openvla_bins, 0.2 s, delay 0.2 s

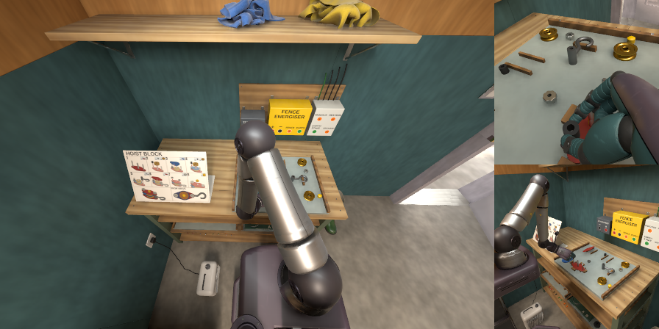R 80 142 875, -11 -4 99, 98 -15 11, 5, tips 16 33 124, 16 61 125, 7 45 63, -10 43 56, -22 42 51. Base. Camera 864, 0 -63 -78

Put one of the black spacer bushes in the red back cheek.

128 133 135 128 128 128 1 127 128 127 128 128 128 128 128 128 128 128 128 128 128 128 128 128 128
